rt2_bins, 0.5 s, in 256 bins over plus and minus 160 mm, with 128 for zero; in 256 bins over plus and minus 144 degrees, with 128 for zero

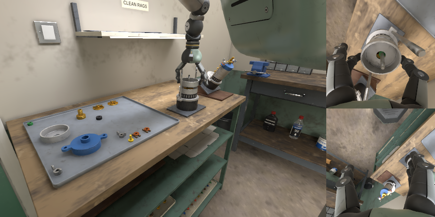R 449 -185 362, 0 0 -100, 0 100 0, 126, tips 0 -75 145, 23 74 147, 0 74 147, -23 74 147. L 617 76 152, -1 0 -100, 28 96 0, 83, tips 0 52 145, 23 -81 144, 0 -49 147, -23 -78 145. Base. Camera -153 219 343, 92 -2 -40, -2 -100 2

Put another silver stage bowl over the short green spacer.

0 128 128 128 128 128 128 0 128 128 128 128 128 128 128 128 128 128 128 128 128 130 127 128 128 128 116 128 128 128 128 128 128 128 128 128 128 128 128 128 128 128
